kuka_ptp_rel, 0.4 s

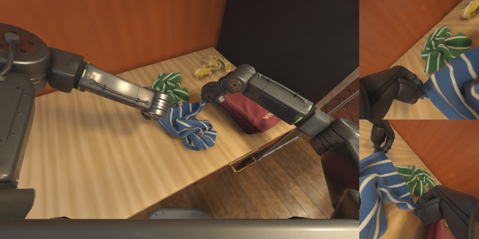R joints 57 41 -63 96 61 -59 9, 569 -120 887, 0 0 -100, 76 65 0, 0, tips 14 38 102, 18 50 106, 6 45 104, -11 42 102, -24 44 92. L joints 102 20 -129 109 56 -75 132, 505 103 862, 0 0 -100, -85 -52 0, 0, tips 14 -38 102, 19 -48 106, 7 -43 104, -11 -40 102, -23 -42 92. Torso joints 712. Base. Head 0 54. Camera 127 -1 1372, 58 0 -82, 0 -100 0

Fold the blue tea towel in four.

R: PTP_REL {A1 0.22, A2 1.90, A3 1.24, A4 5.72, A5 -3.87, A6 -1.77, A7 6.93}
L: PTP_REL {A1 3.27, A2 1.80, A3 0.42, A4 4.01, A5 -1.24, A6 -0.91, A7 -1.21}
